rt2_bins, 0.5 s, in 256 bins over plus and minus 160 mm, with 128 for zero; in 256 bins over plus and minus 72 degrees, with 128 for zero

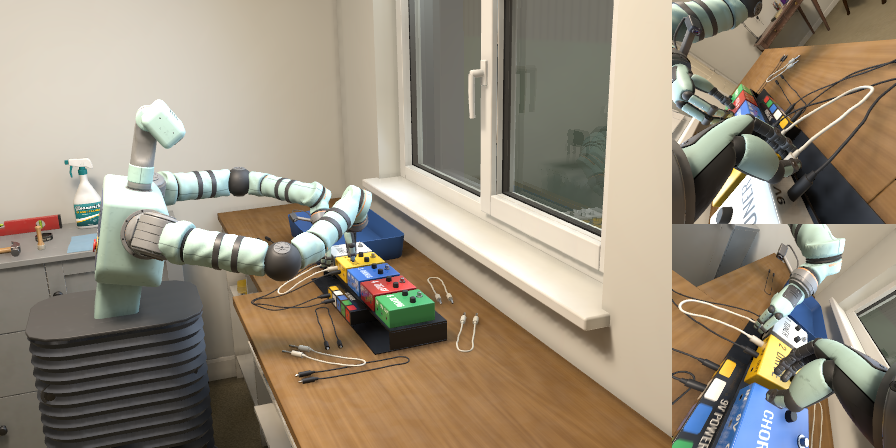R 618 -124 146, 0 0 -100, 27 96 0, 20, tips 12 23 104, 20 55 105, 5 55 105. L 579 18 85, 3 -1 -100, 4 100 -1, 7, tips 16 -29 104, 21 -48 106, 7 -50 106. Base. Camera 52 -1932 804, 27 92 -29, 95 -29 -5

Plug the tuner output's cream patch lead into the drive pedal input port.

0 129 128 128 128 128 128 194 128 128 128 128 128 128 128 128 128 122 127 127 128 128 128 192 126 147 134 130 111 131 128 114 131 128 128 128
